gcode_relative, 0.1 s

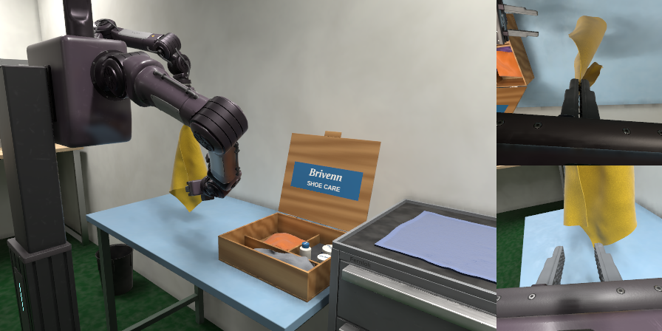R 355 -91 193, 24 93 -28, 97 -25 0, 39. L 435 48 405, 2 -13 -99, 22 97 -12, 2. Base. Camera -363 -1035 523, 71 68 -21, 69 -72 0

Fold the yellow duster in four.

T1 G91 G1 X-0.9 Y6.2 Z0.8 A0.0 B0.0 C0.0 S36.5
T2 G91 G1 X0.8 Y0.2 Z0.1 A0.1 B0.1 C-3.0 S0.0
